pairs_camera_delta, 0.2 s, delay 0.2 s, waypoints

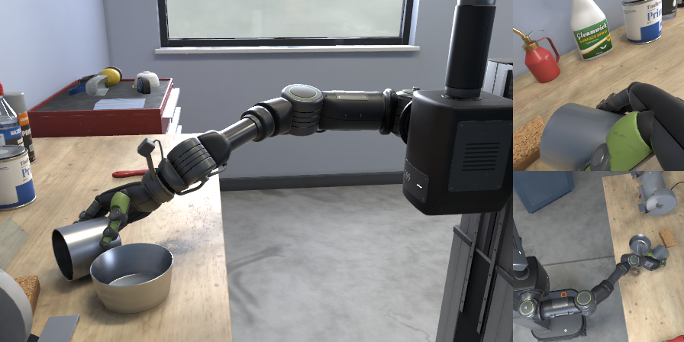R -283 110 778, -44 78 -45, -76 -5 65, 76, tips 15 0 113, 25 91 112, 7 94 114, -11 96 112, -28 87 96. Camera 435, 0 -94 -35

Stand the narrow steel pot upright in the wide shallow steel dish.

position x=+19 y=-19 z=+37 rotation rx=+1.4 ry=-16.3 rz=-4.4 grip=-14 thumb thumb_x=+4 thumb_y=+43 thumb_z=-4 index index_x=-1 index_y=-17 index_z=+2 middle middle_x=+0 middle_y=-14 middle_z=-1 ring ring_x=+0 ring_y=-2 ring_z=+0 little little_x=+0 little_y=-1 little_z=+1
